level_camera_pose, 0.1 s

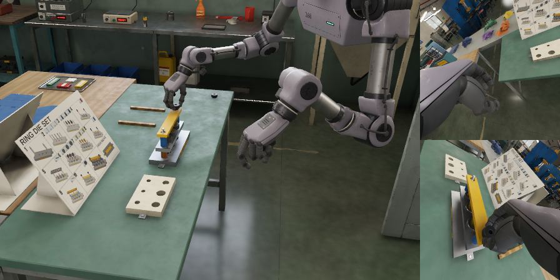R -132 714 1599, 1 100 1, -75 1 -66, 24, tips 15 28 124, 22 67 125, 5 69 125, -11 40 60, -27 38 55. L 128 555 903, 0 100 0, 94 0 35, 36, tips 15 -21 124, 23 -72 125, 5 -72 126, -11 -40 66, -27 -37 59. Base. Camera 869, 1 48 88, 100 -2 0
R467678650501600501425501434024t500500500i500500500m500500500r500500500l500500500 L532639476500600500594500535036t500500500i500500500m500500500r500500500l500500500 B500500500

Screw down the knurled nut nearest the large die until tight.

R467678650500600501403500476010t504530488i498482494m500481492r500501497l500500499 Li500501500
